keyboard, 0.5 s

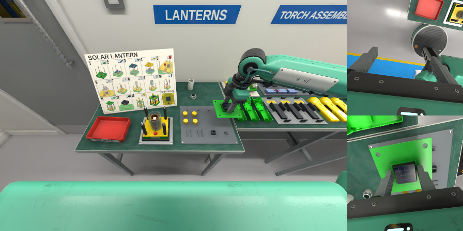R 254 401 369, 0 100 0, 0 0 -100, 49. L -465 -52 179, 0 100 0, 100 0 0, 110. Base. Head 0 52. Camera 515, 0 79 62, 100 0 0

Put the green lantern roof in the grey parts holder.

R> f75 s1 x10
